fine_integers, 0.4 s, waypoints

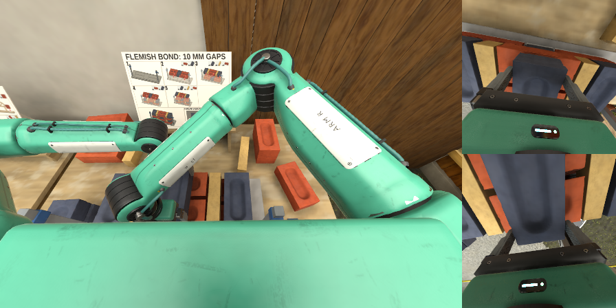R 231 202 220, 0 0 -100, 0 -100 0, 105. L 392 201 221, 1 0 -100, -1 -100 0, 105. Base. Head -1 56. Camera 126 2 736, 56 -1 -83, -1 -100 0
23076,20246,21992,31414,-22,51,10546,39243,20104,22094,31389,-107,131,10545,0,0,0,-141,9759

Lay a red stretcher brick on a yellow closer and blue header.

27134,18444,27153,31404,971,63,11000,43260,19231,27256,31431,935,163,11000,2,2,-1,-141,9753
